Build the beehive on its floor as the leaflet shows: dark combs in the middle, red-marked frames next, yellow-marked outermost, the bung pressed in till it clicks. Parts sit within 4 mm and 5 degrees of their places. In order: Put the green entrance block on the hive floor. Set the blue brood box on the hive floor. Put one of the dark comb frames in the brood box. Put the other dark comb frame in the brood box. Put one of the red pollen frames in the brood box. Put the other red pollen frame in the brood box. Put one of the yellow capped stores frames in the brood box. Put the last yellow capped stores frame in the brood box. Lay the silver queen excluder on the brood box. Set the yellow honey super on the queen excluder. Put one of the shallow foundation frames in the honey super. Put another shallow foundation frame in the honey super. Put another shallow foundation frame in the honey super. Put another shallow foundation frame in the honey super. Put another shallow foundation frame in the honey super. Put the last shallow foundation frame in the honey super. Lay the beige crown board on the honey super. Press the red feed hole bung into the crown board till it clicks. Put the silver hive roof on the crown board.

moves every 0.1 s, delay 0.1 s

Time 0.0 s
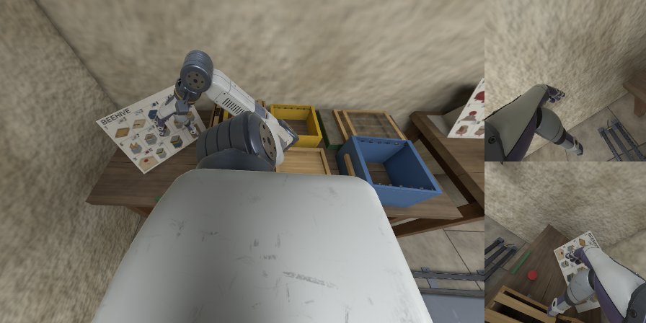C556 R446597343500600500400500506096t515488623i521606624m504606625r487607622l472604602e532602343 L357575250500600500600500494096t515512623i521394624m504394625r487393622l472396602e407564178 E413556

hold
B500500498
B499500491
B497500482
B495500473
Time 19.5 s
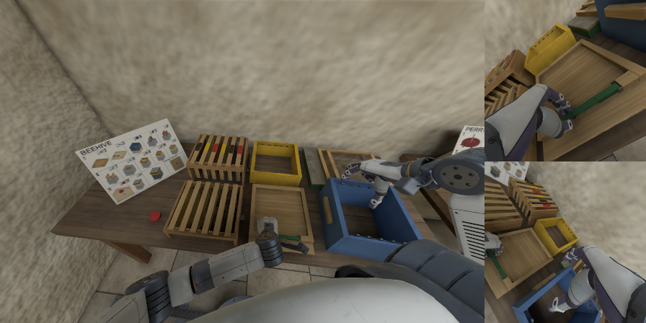C546 R586601317500600500467500595083t515497624i524593626m506597625r490540567l478539560e617606237 L528673311505600504487504401010t516468624i524443626m507443626r490457556l478458551e443627256 E483546

R487508517500483500500t500512500i500488500m500488500 L500471500t500510499i500486499m500487499r500501502l500501501e496492514
R486508518500482500500t500512500i500489500m500488500 L499458501500501500500t500517499i500481499m500481499r500503503l500500503e494486524
R486507518500481500500t500504500i500495500m500495500 L496452504500504501500t500511500i500486500m500485500r500501505l500501503e492483526
R487507518501481500500t500503500i500498500m500495500 L493454507499507501500m500493500r500501503l501502506e486478530
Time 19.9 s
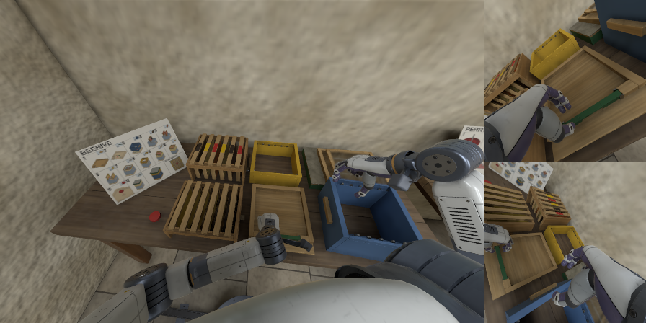C546 R582603323500600500450501587058t515510624i524581626m506584625r490540567l478539560e620603243 L528665310505600504487505401026t515475624i524433626m507434625r490458557l478459552e442624261 E483546

R487507517501481501500t500503500 L488464511499512501500r500499505e478475531
R487508517500481501500m500497500 L485476515500516501500r500501505l500500503e472477524
R486507517500481500500t500507499i499496499m500496499r500501499 L483486518500518501500l500500502e470481516
R486507517500481500500t500501500i500499500m500499500 L482491518499519501500r500500502
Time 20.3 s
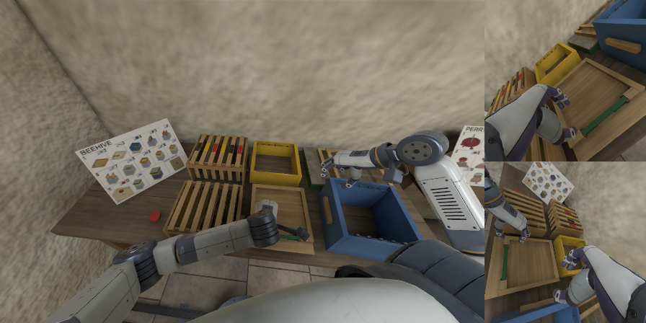C546 R576606330500600500428500570048t515515624i524577626m506578625r490540567l478539560e623598252 L525648314505600503474504403046t515484624i524423626m507423625r490459563l478461558e434615272 E483546

R487507516500481500500 L482493518499519501500r500500501
R487507517501481501500i500502500 L482493517500519501500
R487507517501482501500i500501500 L482493517500518500500
R487507517500482500500 L483493517500518500500
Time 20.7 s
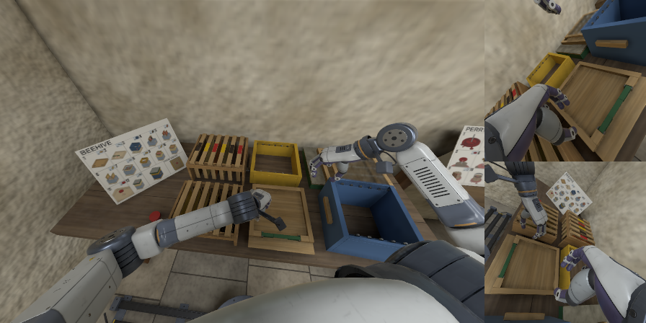C546 R570610338500600500410500544044t515517624i524576625m506576625r490541566l478539560e626591263 L517643322503600502446503416045t515484624i524423626m507423625r490460566l478461559e422608277 E483546

R487507517500481500500 L483493517500519501500
R487507517500481500500 L483493518500519501500
R487508517500482501500 L483493518500518501500
R487509518501482501500 L483493518500519501500
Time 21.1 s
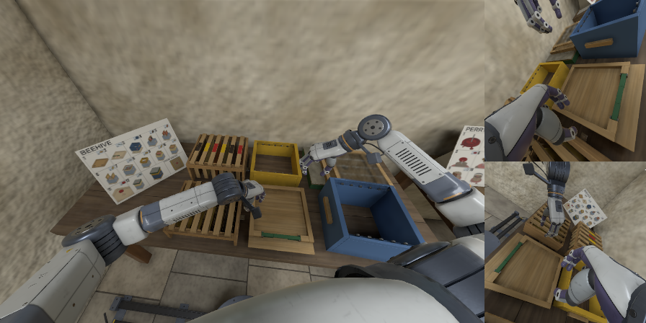C546 R565613345501600500402501518045t515517624i524577625m506577625r490541566l478539560e627582275 L509641329502600501426502433045t515484624i524423626m507423625r490460566l478461559e414599280 E483546

R487514518501481500500 L482493517499519501500
R486520518500481500500 L482493517499519500500e492480508
R487528516500484500500 L482493517500518500500
R489538513500488500500 L483494517500518501500
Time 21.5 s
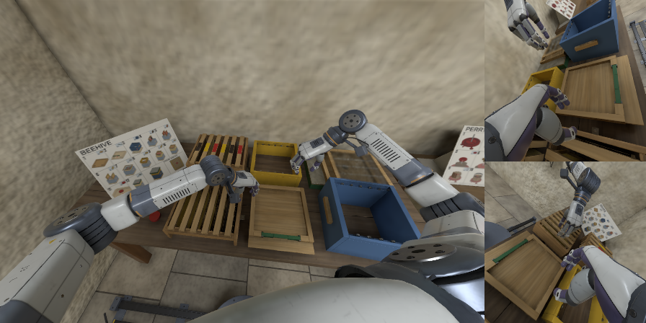C546 R559618353500600500400500491045t515517624i524577625m506577625r490541566l478539560e619587288 L502638336501600500410501455045t515484624i524423626m507423625r490460566l478461559e410591284 E483546

R493539508500492500500 L486494514500515501500
R497531503500496500500 L490495510500511500500
R500518501 L494497506500507500500
R501508499
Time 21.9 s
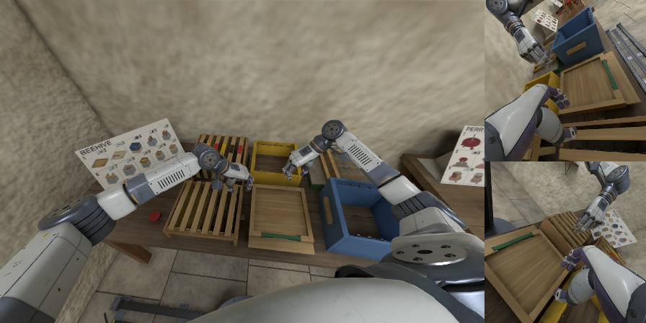C546 R556632356500600500402500479045t515517624i524577625m506577625r490541566l478539560e611594292 L497635342500600500403500474045t515484624i524423626m507423625r490460566l478461559e410587285 E483546

hold
R500500500
hold
B500499499
B498494491
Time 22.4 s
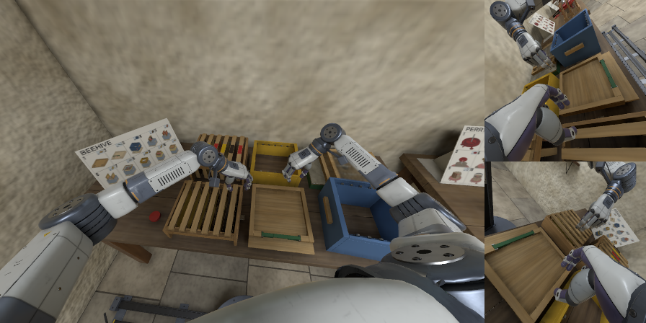C546 R556635356500600500402500478045t515517624i524577625m506577625r490541566l478539560e611595292 L495635343500600500402500478045t515484624i524423626m507423625r490460566l478461559e411587286 E483546

B493483477
B488471461
B484460448
B483452438
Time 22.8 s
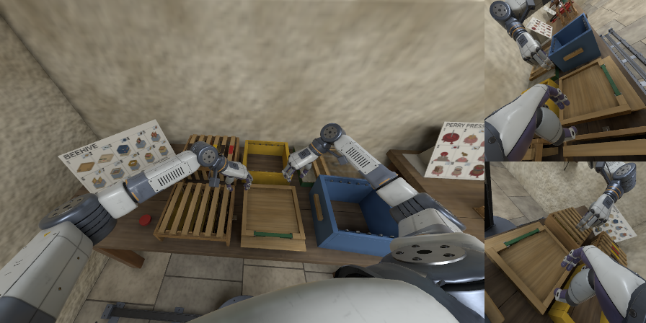C546 R557635356501600500402501478045t515517624i524577625m506577625r490541566l478539560e614595292 L496635343501600500402501478045t515484624i524423626m507423625r490460566l478461559e413587286 E483546

B483447432
B486445430
B490447433
B493454441
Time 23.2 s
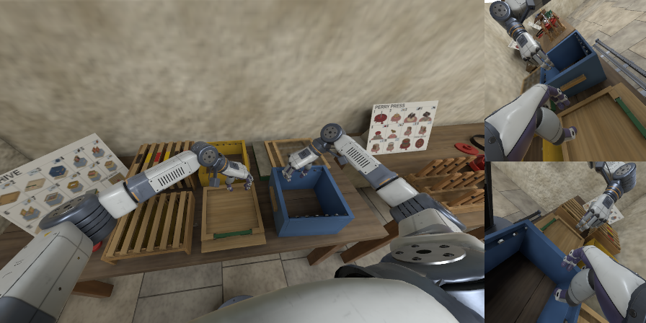C546 R556635356500600500402500478045t515517624i524577625m506577625r490541566l478539560e611595292 L495635343500600500402500478045t515484624i524423626m507423625r490460566l478461559e410587286 E483546

B496462452
B498473466
B500487483
hold
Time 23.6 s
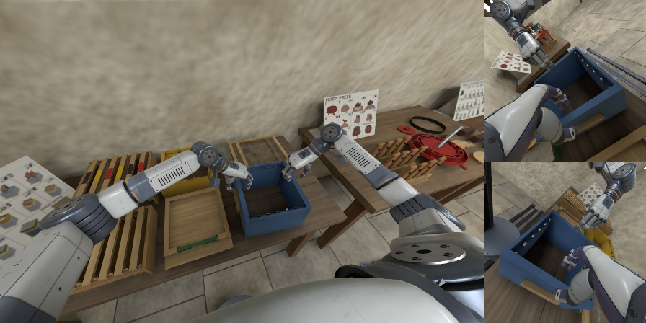C546 R555635356499600500402499478045t515517624i524577625m506577625r490541566l478539560e609595292 L495635343499600500402499478045t515484624i524423626m507423625r490460566l478461559e409587286 E483546

hold
hold
hold
hold
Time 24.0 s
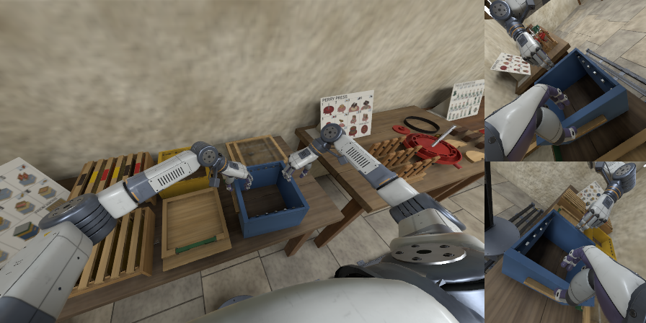C546 R556635356500600500402500478045t515517624i524577625m506577625r490541566l478539560e612595292 L496635343500600500402500478045t515484624i524423626m507423625r490460566l478461559e412587286 E483546

hold
hold
hold
hold
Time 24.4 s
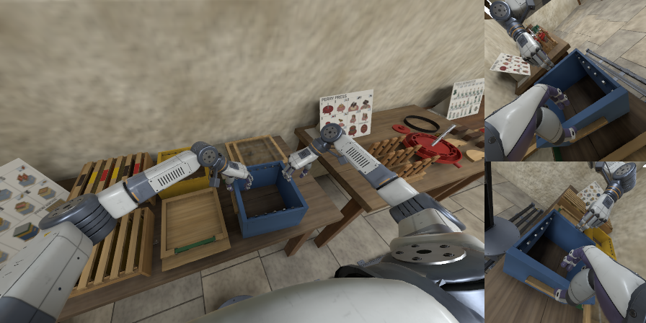C546 R556635356500600500402500478045t515517624i524577625m506577625r490541566l478539560e610595292 L495635343500600500402500478045t515484624i524423626m507423625r490460566l478461559e410587286 E483546

hold
R500506501t500505500i500495500m500495500 L500506500t500495500i500506499m500505500
R498512501500499500500 L499512500500499500500
R497517501t500505500i500495500m500495500 L498517499t500495500i500506500m500505500
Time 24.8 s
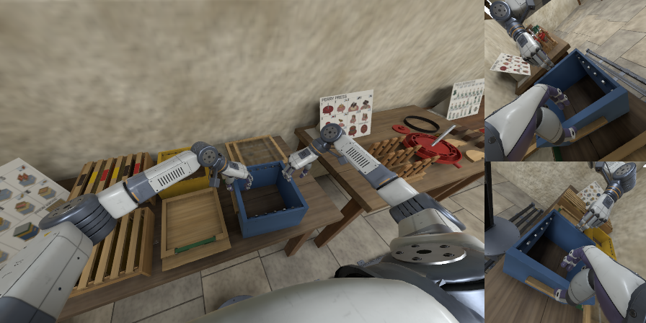C546 R556636357500600500402500478043t515517625i524576625m506576625r490541566l478539560e611595292 L495636343500600500402500478043t515483624i524425626m507424625r490460566l478461559e410587286 E483546

R498518501t500505500i500495500m500495500 L498517499t500496500i500504500m500505500
R500517500t500504500i500495500m500495500 L499517499t499496500i500504500m500505500
R500514500t500504500i500495500m500495500 L501514500t499496500i500505500m500505500
R500509500t500505500i500495500m500495500 L501509500t500496500i500504500m500505500
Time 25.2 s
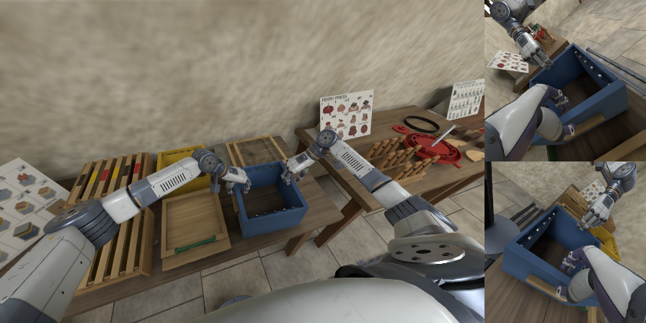C546 R555643357500600500403500477030t515524625i524569625m506568625r490541566l478539560e609598292 L495643342500600500403500477030t515477624i524431625m507432625r490460566l478461559e411590284 E483546

R500506500t500505500i500495500m500495500 L500506500t500496500i500505500m500505500
Rt500505500i500495500m500495500 Lt500495500i500505500m500505500
Rt500505500i500499500m500500499 Lt500495500i500505500m500505500
Rt500505500 Lt500495500i499503500m499500500
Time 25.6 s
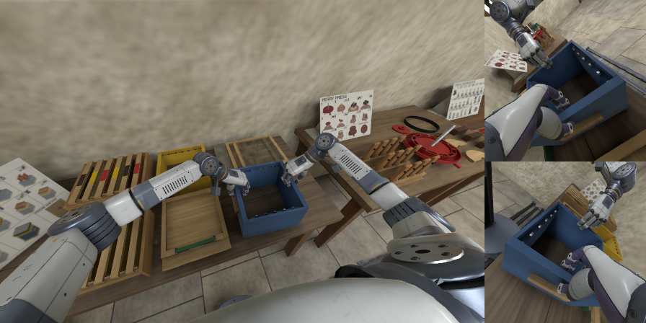C546 R555646357500600500403500477020t515529625i524564626m506564626r490541566l478539560e608599291 L495646342500600500403500477021t515473624i524437625m507437625r490460566l478461559e412592284 E483546

Rt500505500 Lt500495500i499500500m500499500
Rt501513495i499490497m500491497r500500499l501501499 Lt501486496i498508498m500508497r500500499l501500499
R500499500t503527488i497482494m499483494r500500497l501501497 Lt503471488i498515494m499515493r500500497l501500497
Rt505537480i496476491m499478490 Lt505461479i497522490m499521489
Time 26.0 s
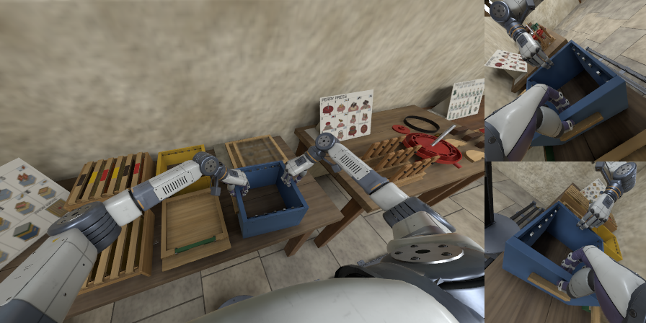C546 R555646357500600500403500477017t515533625i524564626m506565625r490541566l478539560e608599291 L495645342500600500403500477017t515469625i524438626m506437626r490460566l478461559e412592284 E483546

Ri496478491r500500497l501500497 L500499500t505462480r500500497l501500497
Rt505538480r500500497 Lt505461480i495522491m501520490r500500497
R500497500t505537480l500500498 L500497500i494521491l500500498
R500489501i499478491r500500497l500500498 L500489500r500500497l500500498
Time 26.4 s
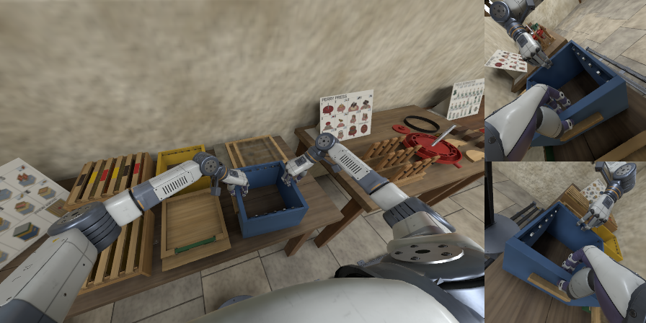C546 R555646356500600500403500477013t515534624i521562625m506562625r490541562l479540556e608599291 L495646342500600500403500477013t515468624i526440625m500440625r490460562l479461555e412592284 E483546

R500478501 L500478500
R499463500r500501497l500501498 L498463499t504460479m504520490r500499497l500499498
R495453497 L494453497
R484458495501499500500 L483458494500499500500e481480500
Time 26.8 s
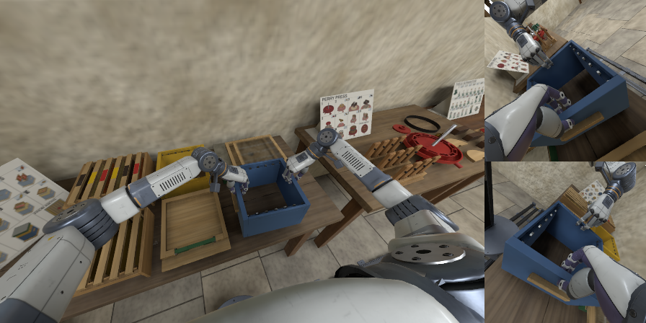C546 R555639356500600499403500477013t515535624i523562626m507562625r490541559l479540553e609596291 L495639342500600500403500477013t516468624i527441625m501440625r491460559l479460553e410589284 E483546

R471471493r500501498l500501498 L471472491i492521490m505520489r499499499l500499499e472484492
R458486491500499500500 L458487489500499500500
R451493489500499500500 L450494487500499500500m505521488r499499499l500499499
R447497487500498500500 L447497485500498500500t505460479i504521492r500499499
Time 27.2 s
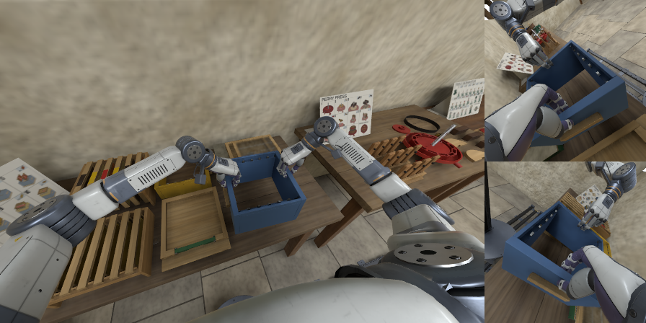C546 R544627354500600500403500476013t515534624i523562626m507562625r490542556l478541551e607596296 L484627339500600500403500476013t514468624i516440625m500440625r490458557l478459552e400583281 E483546

R448496487 L448497484
R448496488500499500500 L449497484500498500500t503461479m501520489r500499499
R449497488500499500500 L449497485e469494469
R448497488500498500500 L448498485500499501500t500461479m498518490e471491469
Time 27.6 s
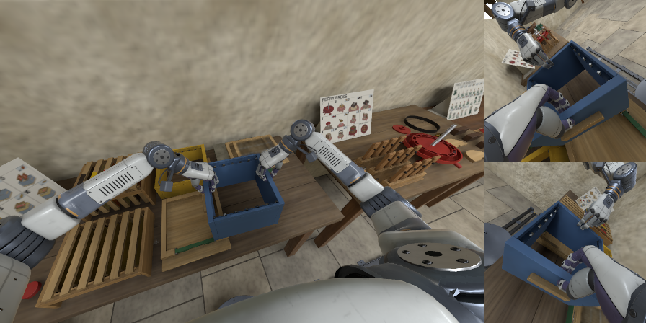C546 R526627350500600500403500475013t515534624i523562626m507562625r490542556l478541551e597601301 L466627334501600500403501475013t517468624i523440625m505440625r490458556l478458551e385583269 E483546

R448496488 L448497485500499501500t499460479m494516492e474492468
R448496488501499500500 L448498484499499500500m496518491e477493468
R448497488501499500500 L448498484499498500500m502520489e479492468
R448497488500498501500 L448497485e481491469
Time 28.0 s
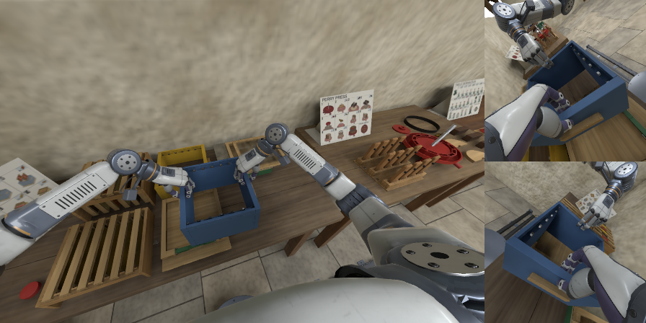C546 R502627345500600499404500472013t516535624i523562626m507562625r490542556l478541551e583605307 L442627328501600500404501472013t513468624i524440626m503440625r490457556l478458551e374581255 E483546

R449497489 L449497485500499501500i496521490m504521488e483491469
R454497489500499500500 L453498487500499501500e487492474
R460498491501499500500 L460500488e490493478
R475504494 L475504492500499501500t506461480i500521491m499519491e495497487
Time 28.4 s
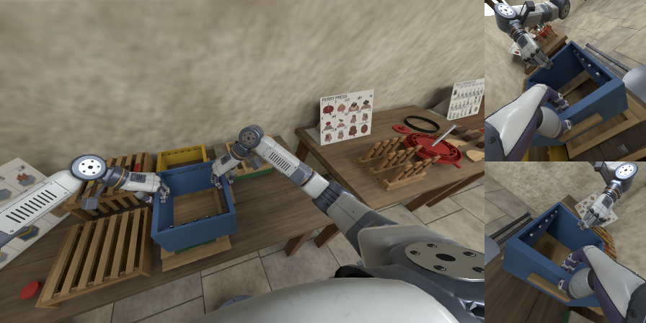C546 R483627341500600499404499471013t516535624i523562626m507562625r490542556l478541551e567607311 L424627323501600500404501471013t512468624i521440625m504440625r490457556l478458551e368578242 E483546

R488508497 L487508495e498501494
R498506499 L497506498e500502499
R501501500 Lm501519489
hold
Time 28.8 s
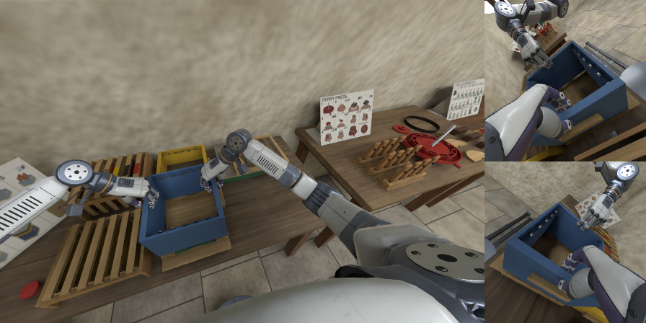C546 R473630339500600500405500470013t516535624i523562626m507562625r490542556l478541551e562609311 L414630320501600500405501469012t513468624i527441625m504441625r490457556l478458551e366577238 E483546

hold
R502501499501499500500 L501501497t506460479i493521490m504520488
R503505498t503536481r499501500 L502505496501499501500
R503507499 L502506496i491521490m503519490
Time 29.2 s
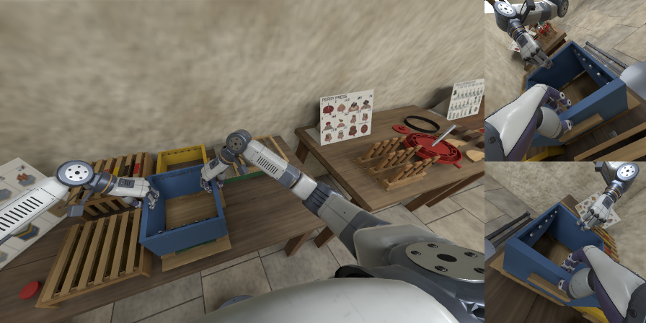C546 R473631339500600500405500469013t516535624i523562626m507562625r490542556l478541551e562609311 L414631320501600500405501469012t513469624i528442625m502441625r490457556l478458551e366578238 E483546

R502504500 L502504497t503459479i489522490m499517492
R502501500
Li490523489m501518490
L500498499
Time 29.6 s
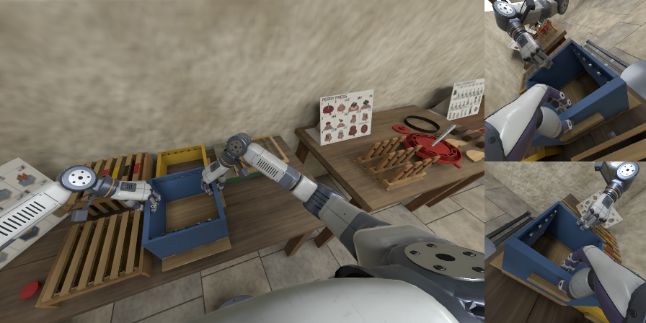C546 R473634339500600500405500469013t515535624i523562626m507562625r490543556l478541551e562610310 L415634319500600501405500468013t514468624i526441625m504441625r490457556l478458551e366579237 E483546

Lt506460479i496522489m501519489
Li498521490m502520489
R501500500t501520492i499489496m499489495 L500501500t503478492i502512496m500511495
R502501500t500499500i500499500m500499500 Lt499500500i502501500m496502500
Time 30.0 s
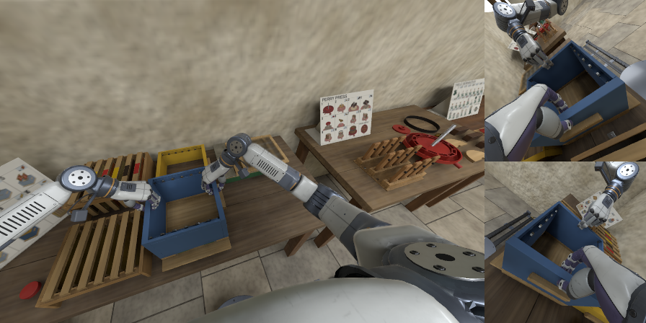C546 R473634339500600500405500469013t515535624i523562626m507562625r490543556l478541551e562610310 L415634319500600501405500469013t513468624i519441625m508441625r490457556l478458551e366579237 E483546

R502501500t500498500i500502500m500502500 L501502499t498502499i499498500m496498500
Rt500496500i499504500m500504500 Lt499504500i499496500m497496500
R501502500t500489499i500509499m500509499r500499502l500499501 L500502500t500507500i500492500m499492500r500501502l500501501
Rt500478500i500521499m500522499r500497503l501498505 Lt501505500i500492500m501491500r500503503l500500503
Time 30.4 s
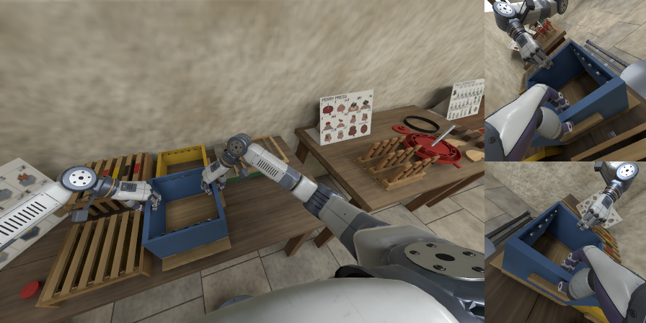C546 R473634339499600501405500469018t515532624i523565626m507565626r490543556l478541551e562610311 L414634320500600501405500468018t513471624i522438625m503438625r490457556l478458551e366579238 E483546

R500495499t500469500i500530499m500529500r500498506l501498505 L501494499t502502500i501496500m502496500r500502506l500501503
R500483499t500468500i500529500m500532500r500499504l501498504 L501482499t502499500m502500500r500501504l501502506
R502471500500501500500t500478499l500500504 L499468499500499500500i501501500m502501500r500500503
R505465501500503500500t500488498i501507499r500500502 L497456498500498500500r500500502e494481498
